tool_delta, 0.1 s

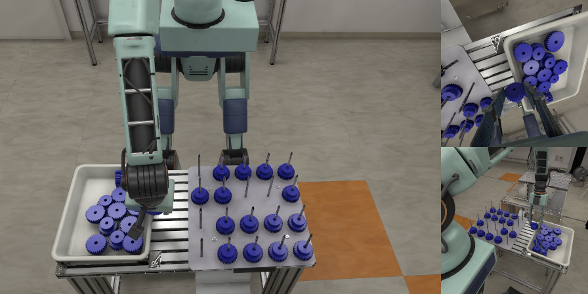R -133 777 453, -10 94 34, -100 -10 -2, 49. Base. Camera 871, 3 76 64, 100 -4 0

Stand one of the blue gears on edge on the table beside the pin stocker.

R529456496506495493491 B500500500
